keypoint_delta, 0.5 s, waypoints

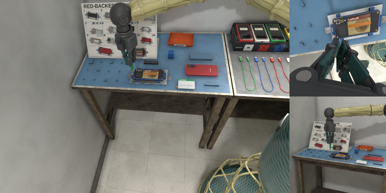R -126 616 670, 0 100 0, 82 0 -57, 6. Base. Camera 1585, -8 81 59, 100 9 0

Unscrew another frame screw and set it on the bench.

R500509501505500496494500503 B500500500
